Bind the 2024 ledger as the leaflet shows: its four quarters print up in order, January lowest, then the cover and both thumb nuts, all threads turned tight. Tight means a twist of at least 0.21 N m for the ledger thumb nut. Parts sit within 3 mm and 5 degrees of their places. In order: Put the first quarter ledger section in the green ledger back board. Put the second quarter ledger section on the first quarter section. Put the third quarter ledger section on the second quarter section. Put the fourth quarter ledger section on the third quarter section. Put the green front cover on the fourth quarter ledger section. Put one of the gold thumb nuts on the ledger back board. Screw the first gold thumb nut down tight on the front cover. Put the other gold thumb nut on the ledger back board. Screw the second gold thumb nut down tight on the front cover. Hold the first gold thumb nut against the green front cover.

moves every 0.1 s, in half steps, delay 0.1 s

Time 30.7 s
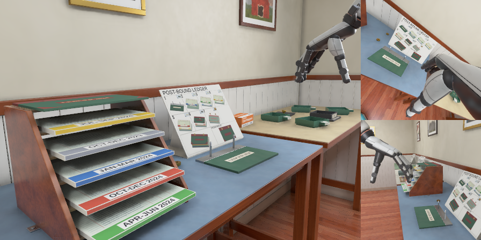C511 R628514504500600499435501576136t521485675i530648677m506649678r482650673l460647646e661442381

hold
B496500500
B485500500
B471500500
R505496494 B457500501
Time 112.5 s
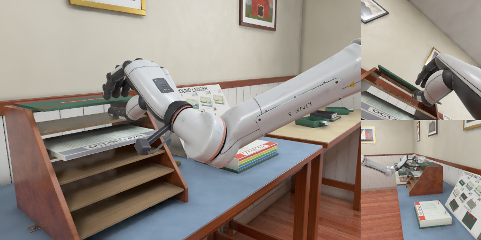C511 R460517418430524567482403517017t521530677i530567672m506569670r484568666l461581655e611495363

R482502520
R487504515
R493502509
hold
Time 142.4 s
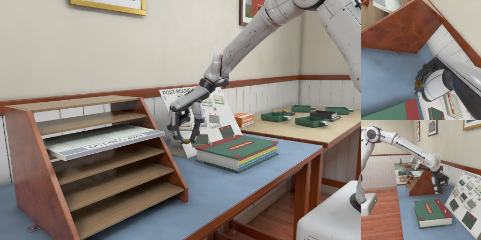C511 R511563502499600501402499482020t522544677i534585678m509585678r486559580l469559573e587459430

R580480544498458498500
R569482537496464498500
R554486527496472496500
R538492520498480496500
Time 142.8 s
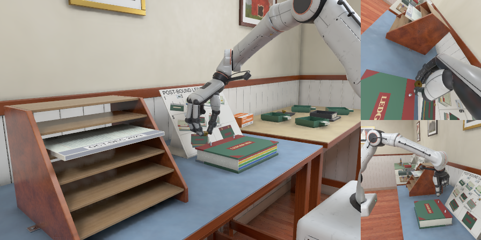C511 R526559511499600501411499454020t522544677i534585678m509585678r486560579l469559572e589465439

R521496510
hold
hold
hold
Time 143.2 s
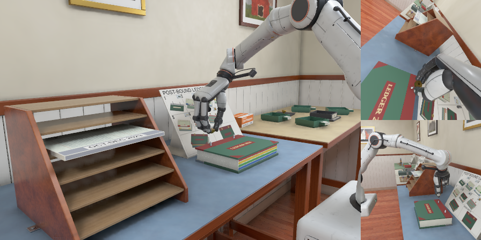C511 R530558513500600500414500449020t522544677i534585678m509585678r486560579l469559572e589467441

hold
hold
hold
R500498498
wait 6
R500500498t500515496m499492497r499501500
R500506498
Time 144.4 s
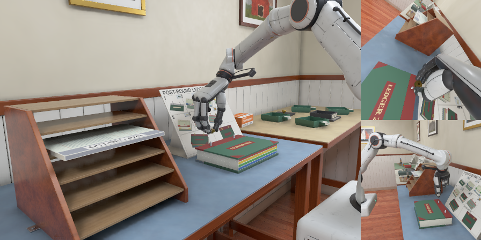C511 R530558513500600500414500449020t522544677i534585678m509585678r486560579l469559572e589467441

R500510498
R500510500
R500508500
R500508500
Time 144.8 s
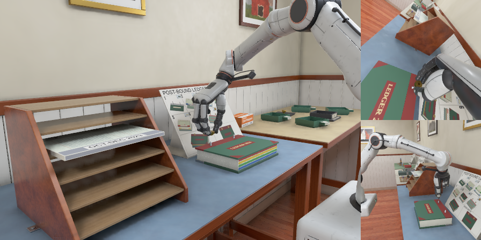C511 R530561513500600500414500449020t521544677i534585678m509585678r485561580l469559572e589468441

R502508498
R502508498
R500508500
R500510500
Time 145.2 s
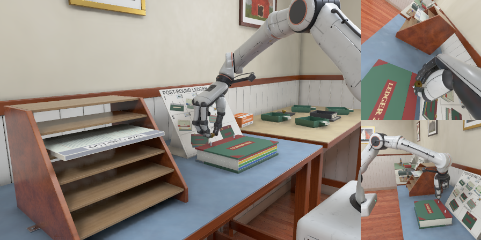C511 R530563513500600500414500449020t521544677i534585678m509585678r485561580l469559572e589468442

R500510498
R500510498
R500510498
R500508498
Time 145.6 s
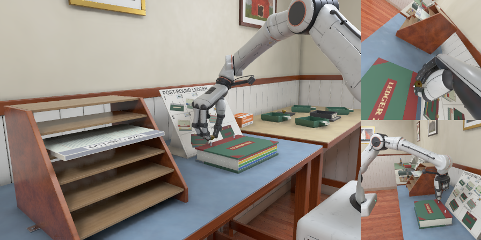C511 R530565513500600500414500449020t521544677i534585678m509585678r485561580l469559572e588469443

R502506498
R502504498
R502506498
R500506498
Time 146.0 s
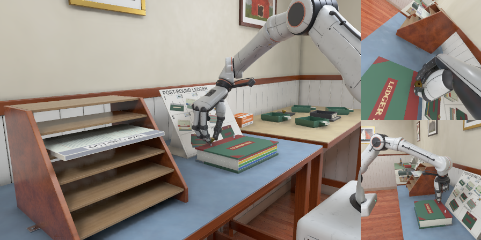C511 R530567513500600500414500449020t521544677i534585678m509585678r485561580l469559572e588470443

R500506498
R500506498
R502506500
R502504500t499514496
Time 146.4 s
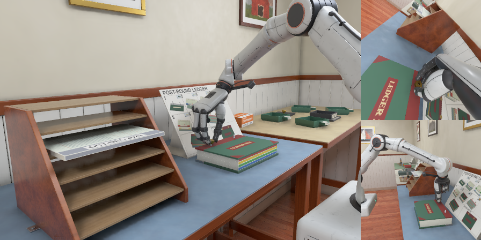C511 R530569513500600500414500449020t521544677i534585678m509585678r485561580l469559572e588470443

hold
R500498498
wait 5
Rt501508498i500496499m500497499r500500501l500500501
Rt500496500i502503500m498503500r500499503l500499502
Rt499495500i503504500m498504500r500499504l501499503
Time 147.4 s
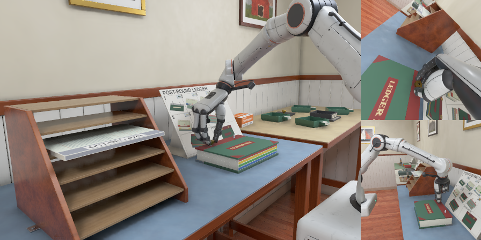C511 R530569513500600500414500449020t521543677i534585678m508584678r486560580l468559573e588470443

Rt496497500i505501500m500505500l501499503
Rt493499500i506497500m505505500r500500503
Rt491501500i506494500m507504500l501500502
Rt493503500i504494500m507502500r500499502
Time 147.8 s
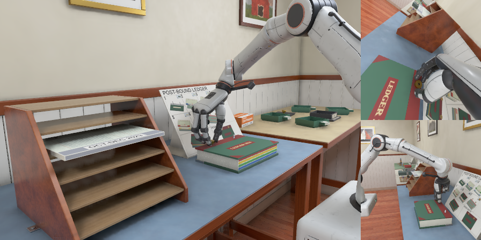C511 R530569513500600500414500449027t516539677i540585678m510590678r486559585l469558576e588470443

Rt498507499i500494499m504498499l501500502
Rt503513498i495493498m501493498r500500502
Rt506516497i493491498m499490498
Rt509513498i495494499m498490498r500500501
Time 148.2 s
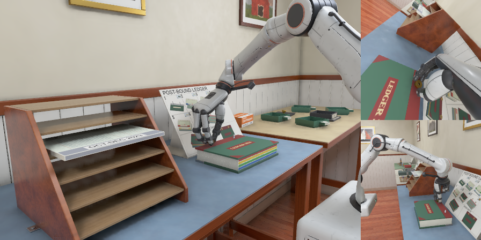C511 R530569513500600500414500449017t512545676i541579678m515588677r486559587l469558578e588470443

Ri496495499
Rt510513497i495496498m497491497l500500501
Rt509514496i494496497m495491497r500500501
Rt510514496i493496497m494490497
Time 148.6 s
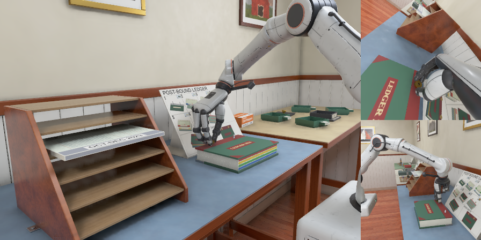C511 R529569513500600500414500449018t516544677i538581679m514586678r486559587l469558579e588470443

Rt510515496i493496497m494490497
R502498498t509515496i493495498m496489498
Rt508516496i494494498m497490498
Ri495493498m498490498
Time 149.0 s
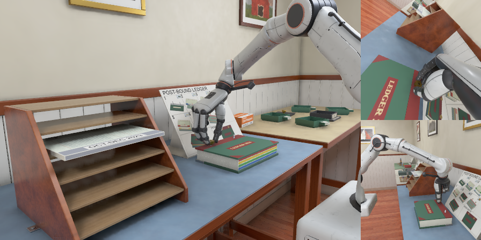C511 R529569514500600500414500449019t525544677i530587679m507581678r486559588l469558580e588470443

Rt502500500i498501499m497499500
Rt502497499i500503499m495502500
Rt501496499i502504499m495504500
Rt497496500i505502500m499505500
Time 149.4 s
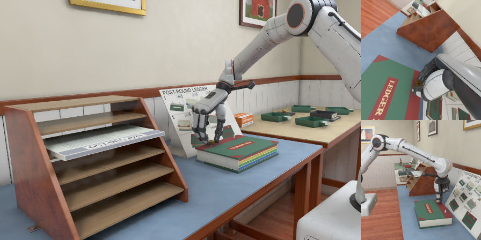C511 R530569513500600500414500449021t529542677i528590678m502580678r486559588l469558580e588470443

Rt490497500i509497500m506508500
Rt485499500i512492500m512509500
Rt485502500i511490500m513508500
Rt492505500i505492500m508502500
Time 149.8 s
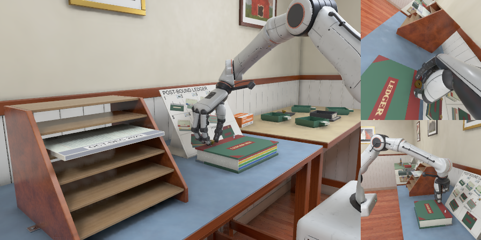C511 R530569513500600500414500449027t517539676i539586678m509590678r486559588l469558580e588470443

Rt499511499i498492499m503495499
Rt505516498i494491498m500490498
Rt508514498i494493498m499489497
Rt508512498i495494499
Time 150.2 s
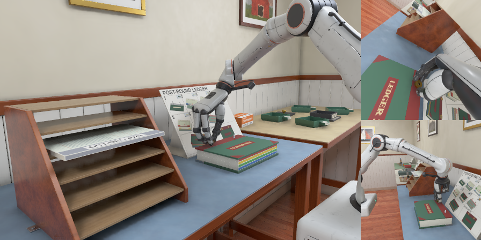C511 R530569513500600500414500449017t512546677i540579678m515588677r486559588l469558580e588470443

Rt509512497i495495498m497491497
Rt509513497i495496498m495491498
Rt510513496i494496497m494490497
Rt511514496i493496497m494490497
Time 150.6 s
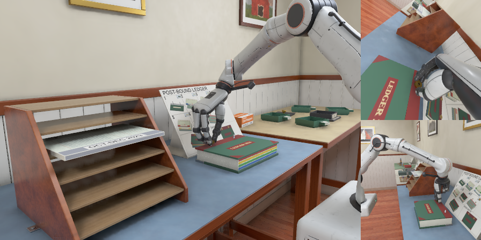C511 R530569513500600500414500449019t517544677i537583679m512585678r486559588l469558580e588470443

Rt510515496i493495497m495489497
Rt509516496i493494498m496489498
Rm497490498
Rt503501499i497500499m497498500
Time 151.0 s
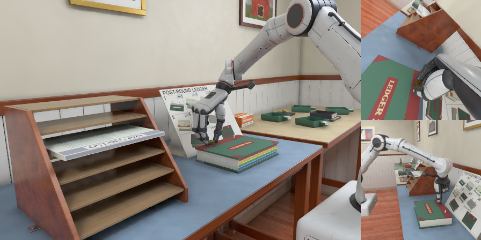C511 R529569514500600500414500449018t527544677i529588679m505579678r486559588l469558580e588470444

Rt502498499i499502499m497501500
Rt502496499i500504499m496504500
Rt500497500i503502500m498505500
Rt494497500i507499500m503507500
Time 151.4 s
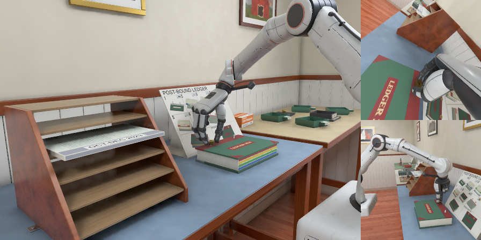C511 R530569513500600500414500449023t529541676i528591678m501581678r486559588l469558580e588470443

Rt487498500i511494500m509509500
Rt484501500i512491500m512508500
Rt488503500i508491500m510504500
Rt496508499i501492499m506498499
